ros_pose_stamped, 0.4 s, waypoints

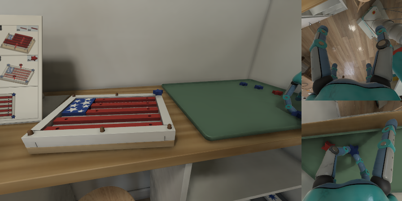R 155 -595 19, 1 -1 -100, 98 20 1, 12, tips 0 -13 122, 88 0 115, 0 13 123, -91 0 113. L 332 249 203, 0 0 -100, 0 -100 0, 126, tips 0 73 123, 73 0 123, 0 -73 123, -73 0 123. Base. Head -38 24. Camera 149 -57 202, 72 -56 -41, -62 -79 0
right_pose: {position: {x: 0.1554, y: -0.5947, z: 0.0193}, orientation: {x: 0.632, y: 0.775, z: -0.003, w: 0.008}}
right_gripper: {position: 0.0124}
right_thumb: {thumb_x: 0.0000, thumb_y: -0.0127, thumb_z: 0.1222}
right_index: {index_x: 0.0884, index_y: 0.0000, index_z: 0.1151}
right_middle: {middle_x: 0.0000, middle_y: 0.0131, middle_z: 0.1226}
right_ring: {ring_x: -0.0911, ring_y: 0.0000, ring_z: 0.1129}
left_pose: {position: {x: 0.3320, y: 0.2485, z: 0.2028}, orientation: {x: -1.000, y: 0.000, z: 0.001, w: 0.000}}
left_gripper: {position: 0.1261}
left_thumb: {thumb_x: 0.0000, thumb_y: 0.0727, thumb_z: 0.1231}
left_index: {index_x: 0.0728, index_y: 0.0000, index_z: 0.1231}
left_middle: {middle_x: 0.0000, middle_y: -0.0728, middle_z: 0.1231}
left_ring: {ring_x: -0.0728, ring_y: 0.0000, ring_z: 0.1231}
base: {forward: 0.0000, left: 0.0000, turn_left: 0.000}
head: {pan: -0.663, tilt: 0.420}

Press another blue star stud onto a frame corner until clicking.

right_pose: {position: {x: 0.1558, y: -0.5940, z: 0.0242}, orientation: {x: 0.630, y: 0.776, z: -0.003, w: 0.008}}
right_gripper: {position: 0.0000}
right_thumb: {thumb_x: 0.0000, thumb_y: -0.0007, thumb_z: 0.1162}
right_index: {index_x: 0.0840, index_y: 0.0000, index_z: 0.1181}
right_middle: {middle_x: 0.0000, middle_y: -0.0049, middle_z: 0.1126}
right_ring: {ring_x: -0.0846, ring_y: 0.0000, ring_z: 0.1173}
left_pose: {position: {x: 0.3322, y: 0.2485, z: 0.2027}, orientation: {x: -1.000, y: 0.000, z: 0.001, w: 0.000}}
base: {forward: 0.0000, left: -0.0002, turn_left: 0.000}
